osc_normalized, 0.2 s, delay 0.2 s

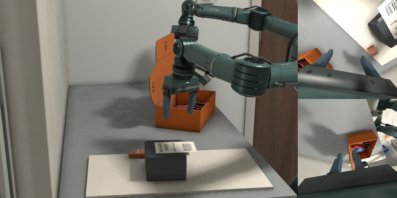R 600 -240 206, 0 52 -85, -100 -1 -1, 30. L 462 277 130, 12 -4 -99, 58 81 4, 86. Base. Camera 80 1605 600, 32 -90 -30, -94 -34 -1

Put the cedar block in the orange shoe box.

[0.000, 0.000, 0.000, 0.000, 0.000, 0.000, 0.45, 0.058, 0.267, 0.000, 0.027, 0.022, -0.233, -0.57, 0.000, 0.000, 0.000]
